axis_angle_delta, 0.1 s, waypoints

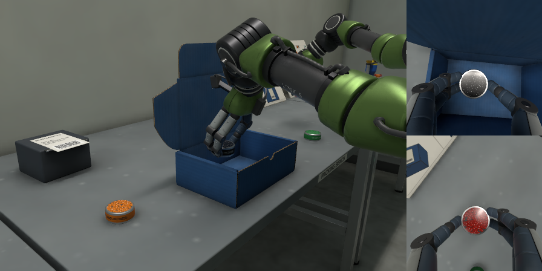R 621 -540 114, 24 -28 -93, -77 -64 0, 42, tips 0 -29 145, 12 30 146, -12 31 146. L 540 27 85, 40 -1 -92, -1 -100 0, 42, tips 0 30 145, 12 -29 146, -12 -30 146. Base. Camera 142 579 317, 61 -73 -30, -77 -64 1

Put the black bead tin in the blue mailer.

right position: 0.0 0.0 0.0; rotation: -0.50 -0.87 0.05 0.3; gripper: 2.7; thumb: 0.0 1.4 -0.3; index: 0.0 -1.3 -0.3; middle: 0.0 -1.5 -0.3
left position: 1.2 -0.2 -6.1; rotation: -0.02 1.00 -0.01 1.8; gripper: 2.7; thumb: 0.0 -1.5 -0.3; index: 0.0 1.3 -0.3; middle: 0.0 1.1 -0.3
base: 0.0 0.0 0.0
